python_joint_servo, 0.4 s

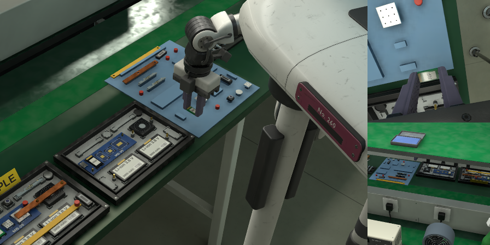R joints 57 99 -98 136 -90 78 -35, 569 58 60, 1 0 -100, -92 -40 -1, 29. Torso joints 580. Base. Camera -419 656 1040, 64 -38 -67, -44 -89 7
arm.servo_j([0.994, 1.735, -1.713, 2.380, -1.568, 1.355, -0.611])
arm.gripper.move(0.029)
torso.move(0.580)
base.move(0.000, 0.000, 0.000)

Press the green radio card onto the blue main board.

arm.servo_j([0.683, 1.722, -1.705, 2.322, -1.559, 1.369, -0.357])
arm.gripper.move(0.000)
